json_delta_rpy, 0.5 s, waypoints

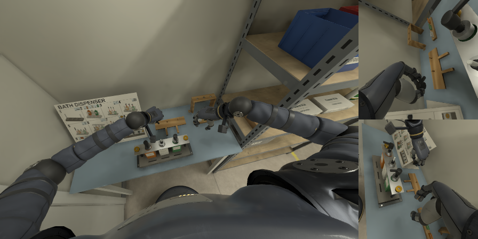R 405 -204 217, 0 0 -100, 71 70 0, 34, tips 15 22 124, 24 71 126, 7 71 125, -10 40 66, -22 39 60. L 537 27 159, 42 19 -89, -43 90 -1, 13, tips 15 -31 124, 23 -60 125, 6 -59 125, -10 -42 56, -22 -42 51. Base. Camera 120 -17 730, 56 -13 -82, -23 -97 0

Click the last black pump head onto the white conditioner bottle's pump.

{"right": {"position": {"x": 0.1, "y": -0.2, "z": 0.0}, "thumb": {"thumb_x": 0.1, "thumb_y": 0.1, "thumb_z": 0.0}, "index": {"index_x": 0.0, "index_y": 0.5, "index_z": 0.0}, "ring": {"ring_x": 0.0, "ring_y": 0.0, "ring_z": 0.1}, "little": {"little_x": 0.4, "little_y": 0.1, "little_z": -0.5}}, "left": {"position": {"x": -110.3, "y": -13.9, "z": 52.4}, "rotation": {"roll": 0.2, "pitch": 0.0, "yaw": -25.0}, "grip": 0.00, "thumb": {"thumb_x": 2.9, "thumb_y": -24.5, "thumb_z": -9.7}, "index": {"index_x": -2.3, "index_y": 13.0, "index_z": -5.1}, "middle": {"middle_x": -0.6, "middle_y": 11.9, "middle_z": -5.8}, "ring": {"ring_x": -0.1, "ring_y": -0.2, "ring_z": -0.2}, "little": {"little_x": 0.4, "little_y": 0.0, "little_z": -0.1}}}
